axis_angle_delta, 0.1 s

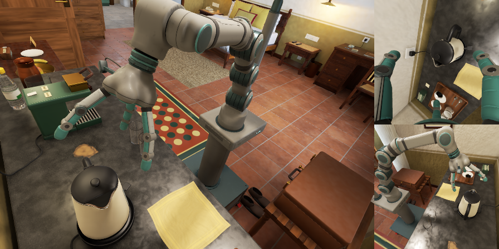R 148 -722 1262, 9 -48 -87, 23 86 -45, 184, tips 0 -106 179, 92 53 179, -92 53 179. Camera 486 -824 1610, -54 54 -65, 62 77 13

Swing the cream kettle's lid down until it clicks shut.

done
